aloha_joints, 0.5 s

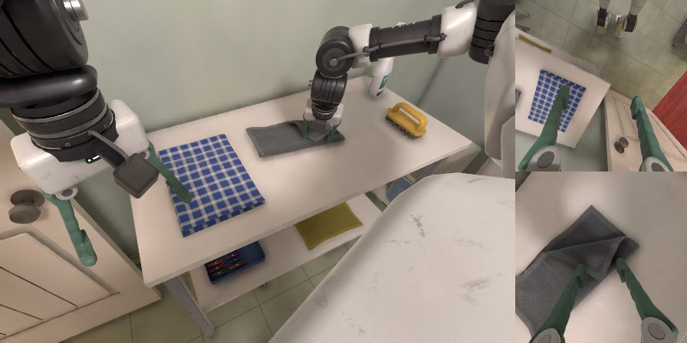R joints 133 71 -122 101 -71 -24 0, 522 -640 888, 20 -36 -91, -88 -48 0, 62. L joints 161 -5 -105 101 -62 37 -160, 430 -56 1118, 0 0 -100, 0 100 0, 124. Torso joints 429. Camera 185 -54 1418, 49 -46 -74, -68 -73 0
[2.811, -0.094, -1.832, 1.763, -1.081, 0.646, -2.789, 1.00, 2.323, 1.245, -2.130, 1.771, -1.234, -0.410, 0.001, 0.50, 0.429]

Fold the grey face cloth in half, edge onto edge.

[2.811, -0.093, -1.832, 1.763, -1.082, 0.646, -2.789, 1.00, 2.321, 1.242, -2.149, 1.765, -1.208, -0.414, -0.009, 0.25, 0.429]
